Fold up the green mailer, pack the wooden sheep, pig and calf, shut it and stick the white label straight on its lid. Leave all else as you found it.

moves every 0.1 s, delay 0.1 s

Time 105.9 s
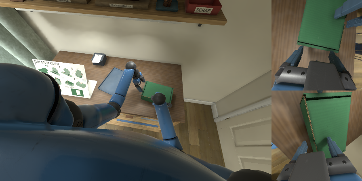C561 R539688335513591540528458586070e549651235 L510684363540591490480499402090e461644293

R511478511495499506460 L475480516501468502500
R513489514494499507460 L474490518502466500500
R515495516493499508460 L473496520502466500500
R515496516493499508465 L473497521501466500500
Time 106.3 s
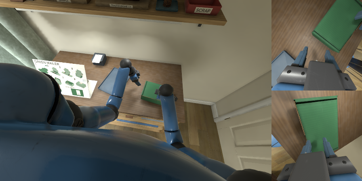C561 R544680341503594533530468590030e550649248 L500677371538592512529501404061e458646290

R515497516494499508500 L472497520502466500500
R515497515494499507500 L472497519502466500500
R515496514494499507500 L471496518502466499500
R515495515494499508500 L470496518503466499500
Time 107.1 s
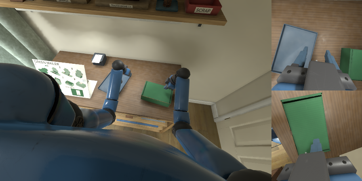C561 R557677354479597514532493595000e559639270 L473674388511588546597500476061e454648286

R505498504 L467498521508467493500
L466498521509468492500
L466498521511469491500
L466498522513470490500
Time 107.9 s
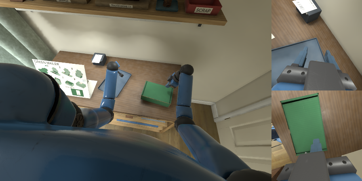C561 R559676356476596511531497595000e560637272 L445674406481572567578469555061e452647288

L463501522516473488500
L462502522517475488500
L461504520517478488500
L461504519517481488500
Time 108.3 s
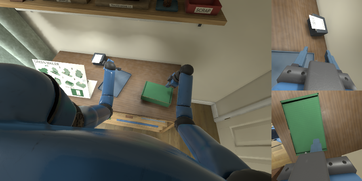C561 R559676356476596511531496595000e560637272 L429674416464559572544443569061e450645294

L460505518517484488500
L461505517517487489500
L469504513513490491500
L479504509509493494500
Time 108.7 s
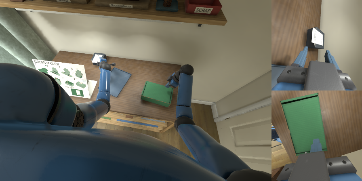C561 R559676356476596511531497595000e560637272 L412676424455547576516421559061e446642300

L490502504505497497500
L497500501
hold
hold
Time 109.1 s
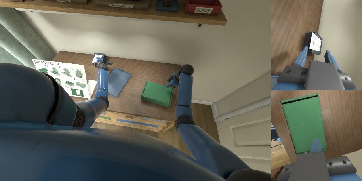C561 R559676356476596511531497595000e560637272 L406677426453543577507415552061e444641302

hold
L494508508
L489515516500499500500
L487515519
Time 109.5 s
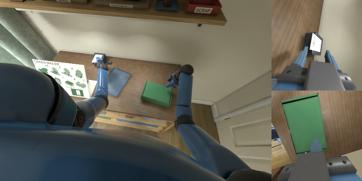C561 R559676356476596511531496595000e560637273 L403680430453543577507415552061e443638308

L489513518
L490511516
L492508513
L495503507
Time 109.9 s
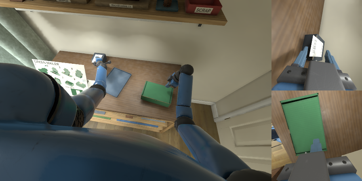C561 R559676356476596511531497595000e560637272 L399685436452543577507415552061e440631317

hold
hold
L501500500500500500460
L501500500500500500460
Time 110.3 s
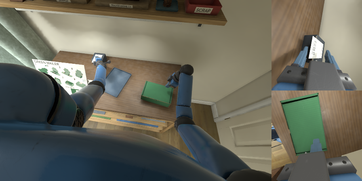C561 R559676356476596511531497595000e560637272 L398686437452543576507415552061e439627321

L500500500500500500460
L500500499
hold
L500499500500500500460
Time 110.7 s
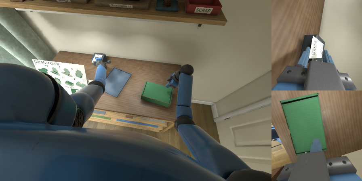C561 R559676356476596511531497595000e560637272 L399686437452543576507415553032e439627321

L500499500500500500467
hold
hold
hold
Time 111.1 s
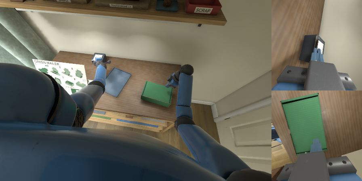C561 R559676356476596511531496595000e560637273 L399686437452544576507415553000e439627321

hold
hold
hold
hold
L500493501
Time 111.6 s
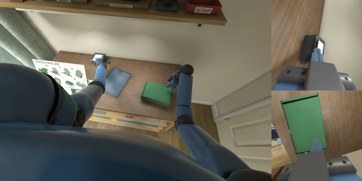C561 R559676356476596511531496595000e560637273 L399686437452544576507415553000e439627321

L500485501
L502476499
L504471496
L508467492501501500500
